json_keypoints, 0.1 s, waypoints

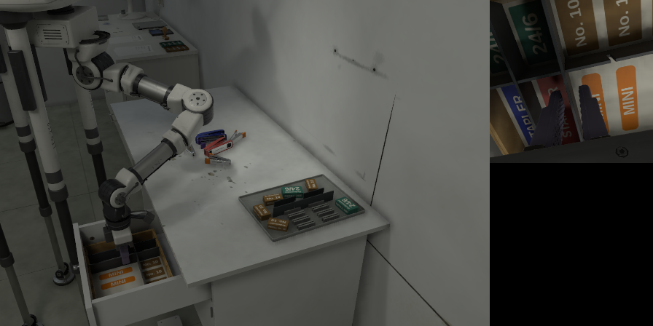R 397 -358 35, -1 -1 -100, 48 -88 0, 18. Base. Camera 843 -1331 942, -8 86 -50, 100 9 0
{"arm": {"points": [397.4, -357.7, 154.6, 387.7, -341.5, 34.6, 405.9, -375.2, 34.7]}, "base": [0.0, 0.0, 0.000]}

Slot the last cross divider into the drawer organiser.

{"arm": {"points": [397.0, -358.5, 209.9, 387.9, -341.8, 89.9, 406.1, -375.5, 89.9]}, "base": [0.2, 0.9, 0.000]}
